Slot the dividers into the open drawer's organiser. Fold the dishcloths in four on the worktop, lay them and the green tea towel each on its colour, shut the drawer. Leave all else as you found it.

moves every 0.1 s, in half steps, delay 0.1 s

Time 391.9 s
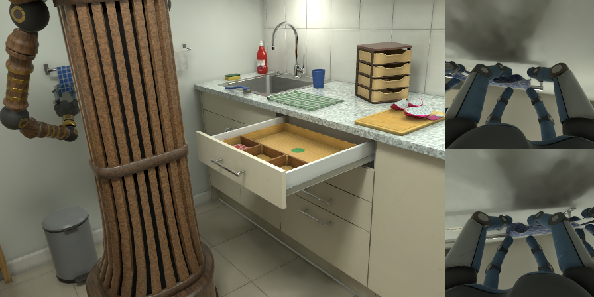C520 R321582803446431548473460412050t500466679i535500679m500535679r464500679e426597696 L281585779481431570410540515050t500535679i535500679m500465679r465500679e282583639

Rt500505500i495500500m500495500r504500500 Lt500495500i494500500m500506500r505500500
Rt500505500i494500500m500495500r504500500 Lt500495500i494500500m500506500r505500500
Rt500505500i494500500m500495500r504500500 Lt500495500i494500500m500506500r505500500
Rt500505500i494500500m500494500r504500500 Lt500495500i494500500m500506500r505500500
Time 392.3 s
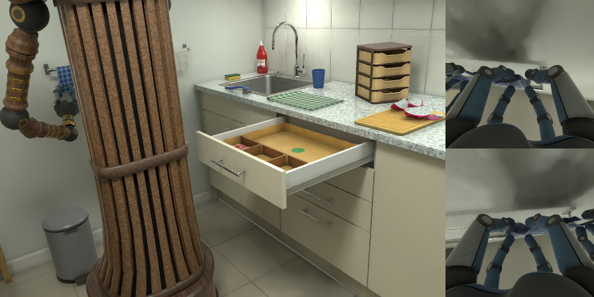C520 R321582803446431548473460412036t500473679i528500679m500529679r469500679e426597696 L281585779481431570410540515035t500528679i528500679m500473679r471500679e282583639

Rt500505500i494500500m500494500r505500500 Lt500495500i494500500m500506500r505500500
Rt500505500i494500500m500494500r505500500 Lt500495500i494500499m500506499r505500500
Rt500505500i494500500m500494500r505500500 Lt500495500i494500499m500506499r506500500
Rt500505500i494500500m500494500r505500500 Lt500495500i494500500m500506500r506500500
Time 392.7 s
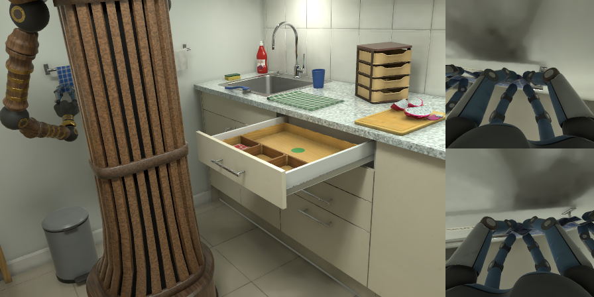C520 R321582803446431548473460412024t500479679i522500679m500522679r474500679e426597696 L281585779481431570410540515023t500522679i521500679m500479679r476500679e282583639

Rt500505500i494500499m500494499r505500500 Lt500495500i495500500m500505500r506500500
Rt500506500i493500499m500494499r505500500 Lt500495500i495500500m500505500r506500500
Rt500506500i494500500m500494500r505500500 Lt500495500i494500500m500506500r506500500
Rt500506500i495500500m500495500r505500500 Lt500495500i495500500m500506500r506500500
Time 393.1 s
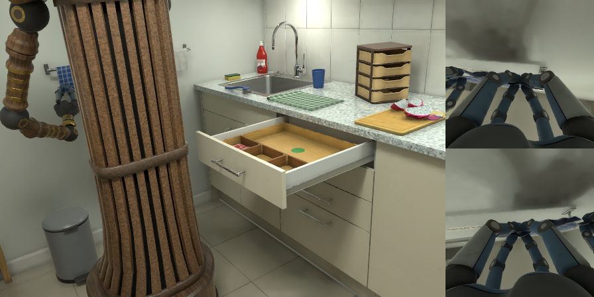C520 R321582803446431548473460412011t500485679i515500679m500516679r480500679e426597696 L281585779481431570410540515011t500516679i515500679m500485679r483500680e282583639

Rt500506500i494500500m500494500r506500500 Lt500495500i494500499m500506499r507500499
Rt500506499i493500499m501493499r506500500 Lt500494500i493499499m501508500r508500499
Rt500507498i491500500m501492498r507500499 Lt500493499i492499499m501509500r507501498
Rt500509500i489500499m501491500r508500499 Lt500491498i490499500m501511498r504501497
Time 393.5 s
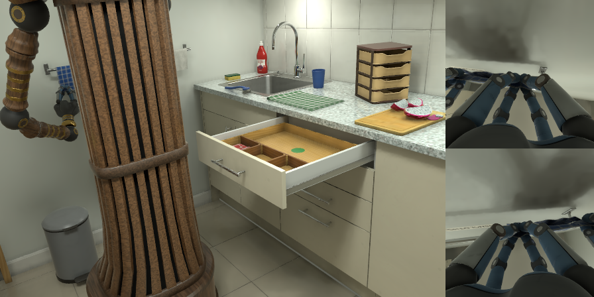C520 R321582803446431548473460412005t500489681i512500682m499514681r484501681e426597696 L281585779481431570410540515005t500512681i513501681m499488682r486499682e282583639

Rt500513497i484500494m501487493r511499494 Lt500490499i488499498m501506496
Rt500523485i465500480m501466480r530499481 Lt500484491i477498485m501525487r524502487
Rt500535475i449500463m502449465r545499466 Lt500473481i457499471m502543473r541502474
Rt500538472i445499457m503444459r549498461 Lt500465471i445499456m502556458r552503460
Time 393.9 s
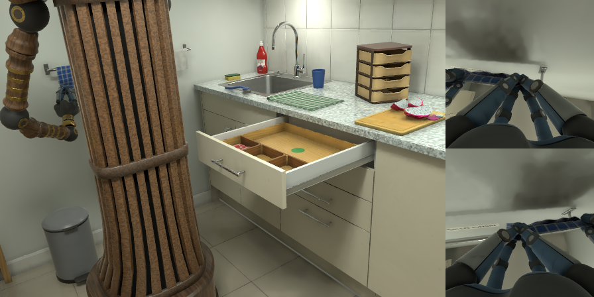C520 R321582803446431548473460412002t500491683i509500683m497512683r485501681e426597696 L281585779481431570410540515000t500509682i512501684m498490683r486497681e282583639

Rm503446458 Lt500464473i445498457
hold
Ri446501457
hold
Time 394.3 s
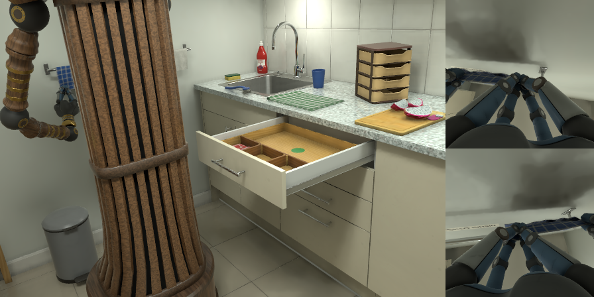C520 R320582803446431548473460412000t500490683i508499683m497509683r486500681e426597696 L281585779481431570410540515000t500509681i512503684m500492683r488498681e282583639

hold
hold
Lm500554457
hold
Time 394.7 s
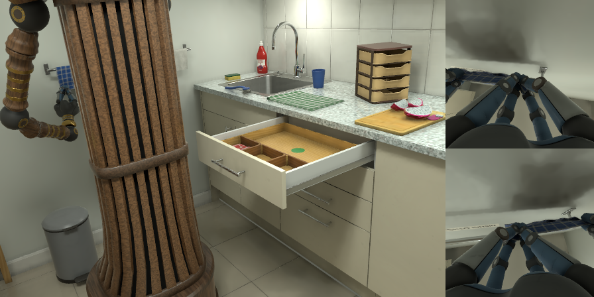C520 R320582803446431548473460412000t500490683i508499683m497509683r486500681e426597696 L281585779481431570410540515000t500509681i512503684m500492683r488497681e282583639

hold
Lt500466474
hold
Lr549503460
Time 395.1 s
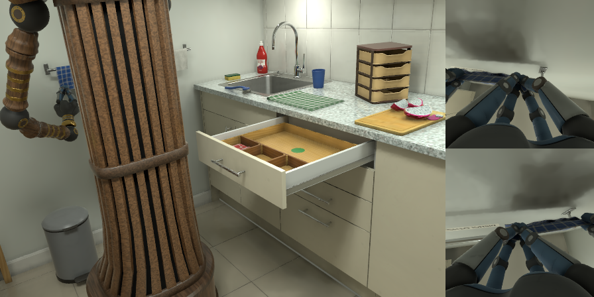C520 R320582803446431548473460412000t500490683i508499683m497509683r486500681e426597696 L281585779481431570410540515000t500509681i512503684m501491683r489497681e282583639

hold
hold
Lm499554457
hold
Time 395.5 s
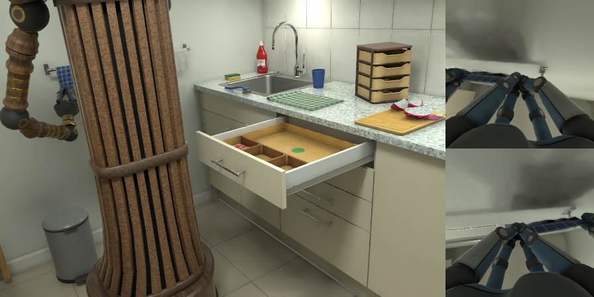C520 R320582803446431548473460412000t500490683i508499683m497509683r486500681e426597696 L281585779481431570410540515000t500508680i512504684m502491683r490497681e282583639

hold
Li444496456
hold
hold
hold
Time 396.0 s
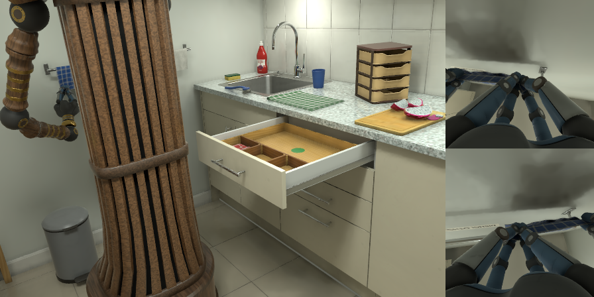C520 R320582803446431548473460412000t500490683i508499683m497509683r486500681e426597696 L281585779481431570410540515000t500508680i512504684m502491683r490497681e282583639

hold
hold
hold
hold
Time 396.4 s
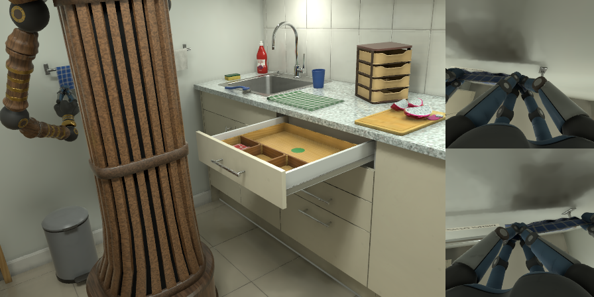C520 R321582803446431548473460412000t500490683i508499683m497509683r486500681e426597696 L281585779481431570410540515000t500508680i512504684m503491683r490496681e282583639

hold
hold
hold
hold
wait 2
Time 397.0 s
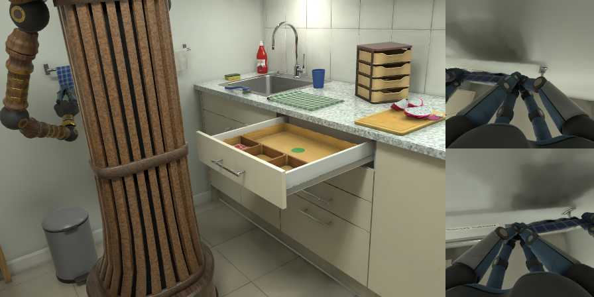C520 R320582803446431548473460412000t500490683i508499683m497509683r486500681e426597696 L281585779481431570410540515000t500508680i512504684m503491683r490496681e282583639

hold
R502498497 L502498497
R504498495498500499500 L504496495498500499500
R506498492497500498500 L504494491497500498500
R509496487495500496500 L508494486494498498500
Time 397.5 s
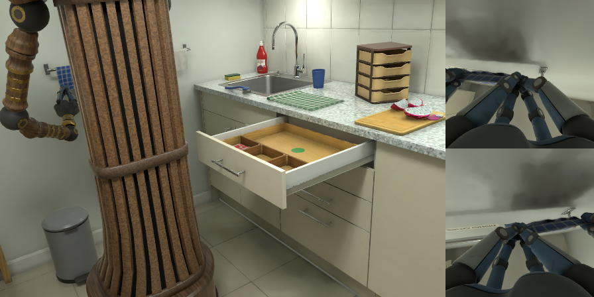C520 R321582802445432549473459413000t500490683i508499683m497509683r486500681e427598694 L281585778481432571410541515000t500507680i512504684m503491683r490495681e282584637

R512496484494500495500 L512492484491498496500
R513494482489500495500 L511488481490500493500
R515494479488500493500 L514486478489500492500
R517492477487500491500r548500460 L516486475486500492500e507510443
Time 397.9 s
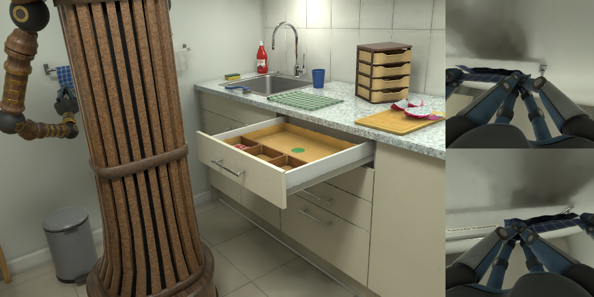C520 R323582799443438553471455416000t500490683i508499683m497509683r486500681e430599688 L283583775477438575412545511000t500507680i512504684m503491683r490495681e282585630

R518490476485500489500 L516484475486500492500e508508442
R518488476484500491500 L516480475486500492500e507506446
R517486477484500491500 L515480476484500491500
R515484479484500491500 L514480478484500491500
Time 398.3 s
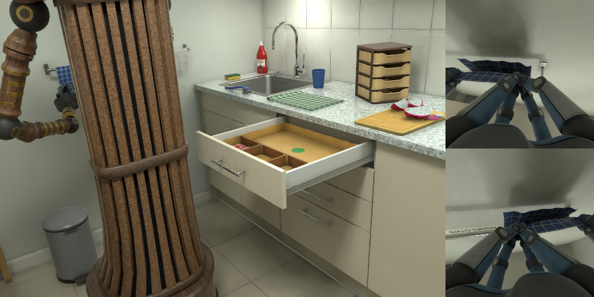C520 R326580795438448559468448421000t500490683i508499683m497510683r486500681e435599676 L286580770473449581415552505000t500507680i512504684m503491683r491495681e284587617

R515482479484500491500 L515478479485500489500
R515478479484500491500 L514478481485500489500
R515476479485500489500 L513476479484500491500
R514474481485500489500 L513476479484500491500
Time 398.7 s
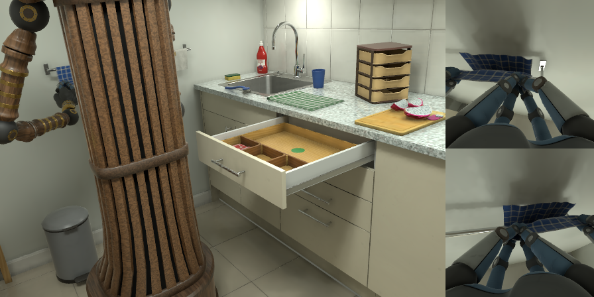C520 R328577790435461565464441428000t500490683i508500683m497510683r486500681e440598666 L289576766470461587419559498000t500507680i512504684m503491683r491494681e286587606

R514474481484500491500 L514474481484500491500
R514472481484500491500 L513474482484500491500e501496471
R514472481484502491500 L514472481485500489500e483488480
R514472481484502491500 L513472479485500489500e477486483
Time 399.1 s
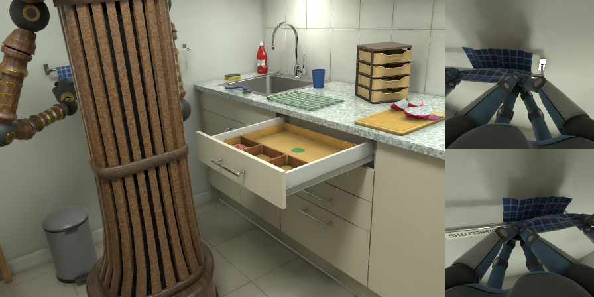C520 R331571786432474569459436435000t500490683i508500683m497510683r486500681e448597661 L291572762467474591424564491000t500507680i512504684m503491683r491494681e288587598

R514472481483500490500 L513470479484500491500e468482489
R513470479483500490500 L513470479483500490500e454474499
R511468481485500489500 L511470481484500488500e456476502
R511468481485500489500 L509470482485500489500e469482502
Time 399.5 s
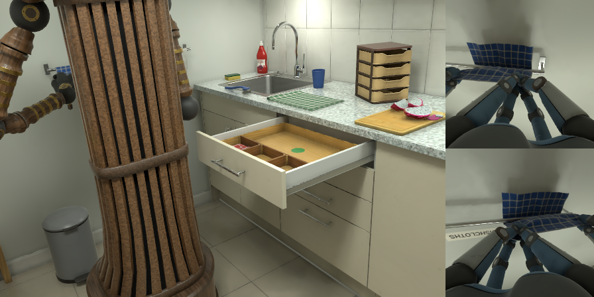C520 R333566782431488572454431444000t500490682i508500683m497510684r486500681e457595663 L294566758466488593429568483000t500507680i512504684m503491683r491494681e280583596

R510468483484500491500 L509468482484500491500e476486505
R511470485484500491500i447500458 L510468483484500491500
R508472486485500489500i447500458 L508472486484500491500
R507472488485500489500i447500458 L507474488483500490500
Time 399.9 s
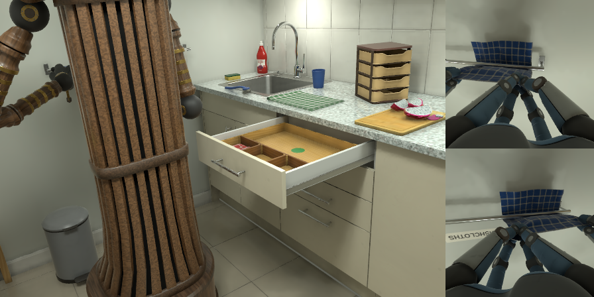C520 R335560779431502572449429452000t500491682i508500683m497510684r486500681e460595667 L296560754466502594434571475000t500507679i512504684m503491683r491494681e274579597

R505472489483500490500i447500458 L505472489484500488500
R505472489483500490500i447500458 L505472489485498489500
R504474491484502491500i447500458 L504474491484498491500
R506476492486502492500i447500458 L504476491484500491500t500468476
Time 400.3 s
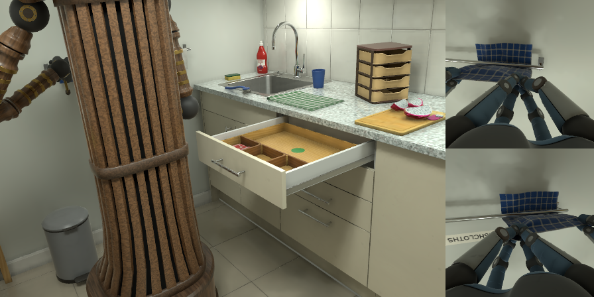C520 R336554776432517571443428462000t500491682i508500682m497510684r486500681e454597672 L297554752467518593440572465000t500507679i512504684m503491683r491494681e269577603

R505480494487500491500 L503480492488500493500
R504482495489500492500 L502482494489500495500
R501488496492500494500 L504486495492500494500
R501492498494500495500 L504488495494498495500
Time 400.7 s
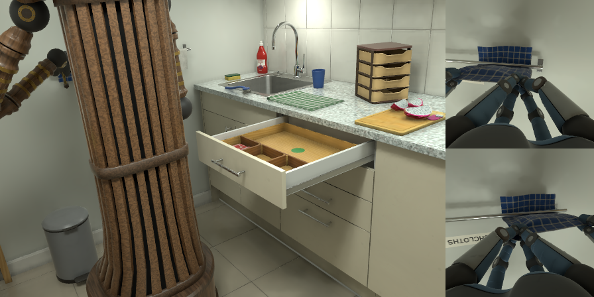C520 R336551775433526569439428468000t500491682i508500682m497510684r486501681e448598676 L297551751468527591443572459000t500507679i512504684m503491684r491494681e268577607

R501494498 L502492497495498496500
hold
hold
hold
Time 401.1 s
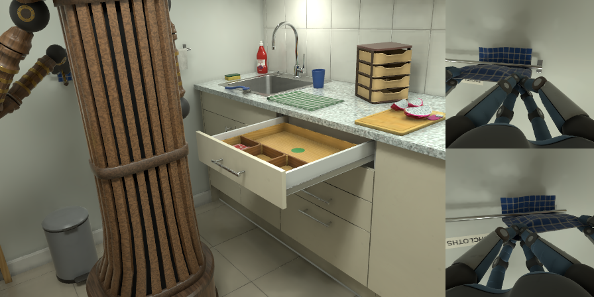C520 R336551775433529569438428469000t500491682i508500682m497510684r486501681e445598678 L297550750468530590445572457000t500507679i512504684m503491683r491494681e268577610

hold
hold
hold
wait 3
B497500500
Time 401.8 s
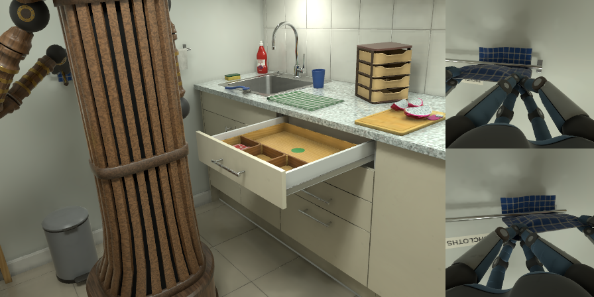C520 R336551775433528569438428469000t500491682i508500682m497510684r486501681e445598678 L297550750468530590445572457000t500507679i512504684m503491683r491494681e268577610

B486500500
R504498498 B471500500
R509494492500500500500 B458500500
L509490487 B452500500
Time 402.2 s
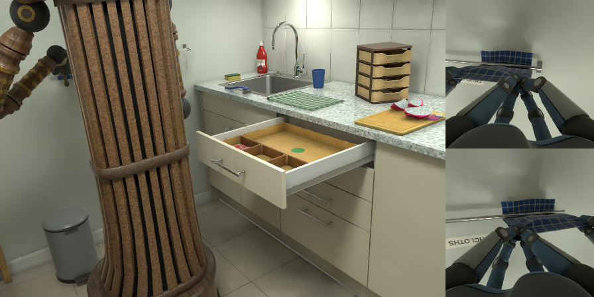C520 R340551769433529568438428469000t500491682i508500682m497510684r486501681e451598668 L301551744468530590445572457000t500507679i512504684m503491683r491494681e274577601

B455500500
L499502502497500500500 B467500500
B485500500
L492508514498500499500 B499500498
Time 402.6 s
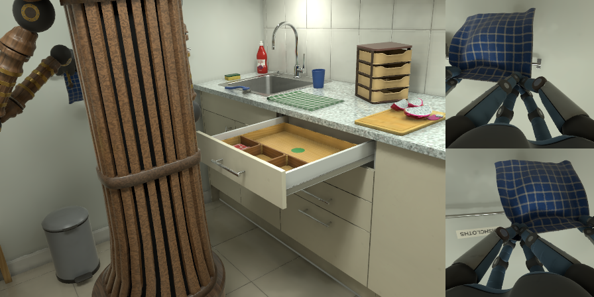C520 R351550752433528569438428469000t500491682i508500682m497510684r486501681e458598657 L311549727468529590445572457000t500507679i512504684m503491683r491494681e282577589

B504500494
B504500488
B503499482
B502499477
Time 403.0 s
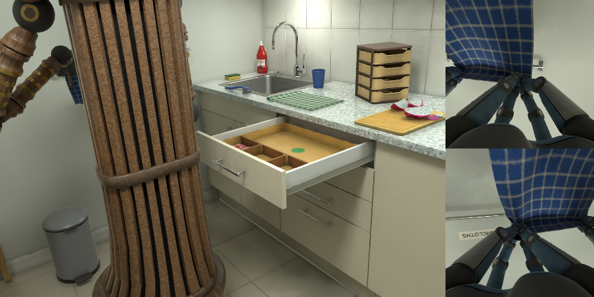C520 R351551757434529570437428471000t500491682i508500682m497510684r486501681e459599656 L311551733470531590445572458000t500507679i512504684m503491683r491494681e281577592

B502499472
B504499467
B505499461
B506499456
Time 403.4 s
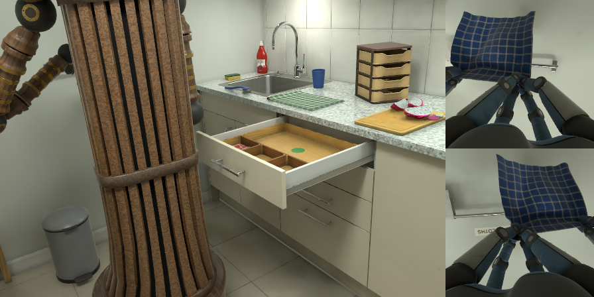C520 R364550761440529575435428476000t500491682i508500682m497510684r486501681e462599653 L323550740478530593441572463000t500507679i512504684m503491683r491494681e279577604

B507498452
B508498448
R504498498 B508498443
B508498439
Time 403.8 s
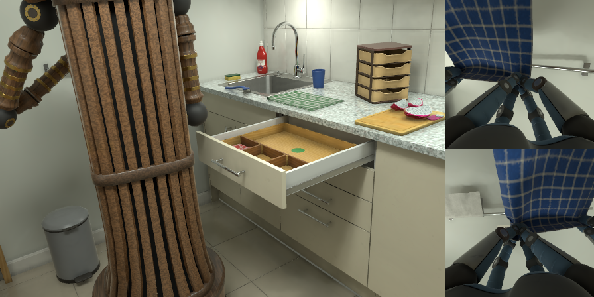C520 R385551769452529583432428485000t500491682i508501682m497510684r486501681e467599648 L341550755492530595436572472000t500507679i512504684m503491683r491494681e279577626

Lr547506460 B509498436
B509498432
B510498428
Ri447499458 B510497426
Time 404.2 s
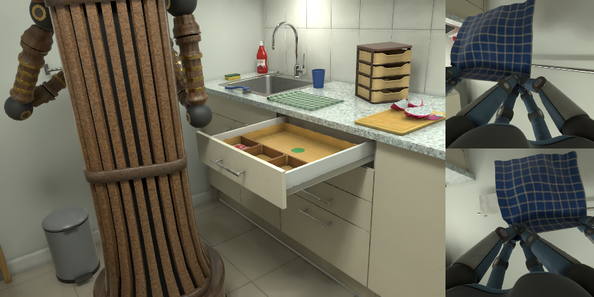C520 R415551775469529591430428499000t500491682i507501682m496510684r486501681e472599640 L369550769510530595432572485000t500507679i512505684m503491683r491494681e283577655

Ri447499458 B511497424
B511497421
B511497419
B511497417
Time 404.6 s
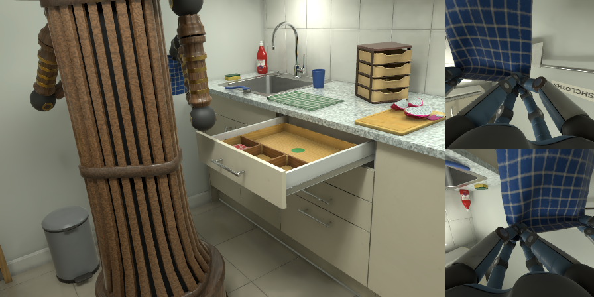C520 R452551774491529595432428515000t500491682i507501682m496510684r486501681e476599630 L406550779532530590430572501000t500507679i512505684m504491683r491494681e296577688

B511497416
B511497415
B512497415
B512497415
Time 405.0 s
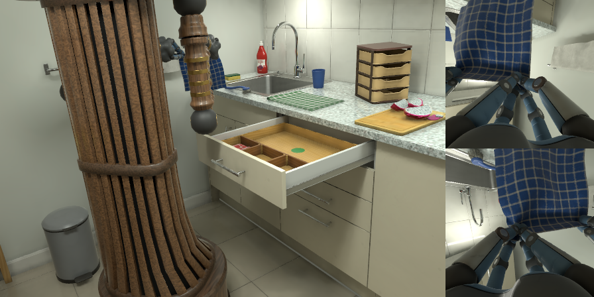C520 R495551760518529594439428534000t500491682i507501682m496510684r486501681e477599614 L453550778556530577433572521000t500507679i512505684m504491683r491494681e325577726

B512497415
B511497416
B511497416
B511497417
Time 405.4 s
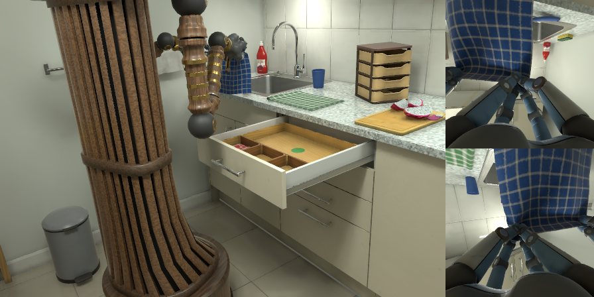C520 R526551742539529587449428547000t500491682i507501682m496510684r486501681e475599605 L488550769572530562440572535000t500507679i512505684m504491683r491494681e348577745

B511497419
B511497422
B511497424
B510497426
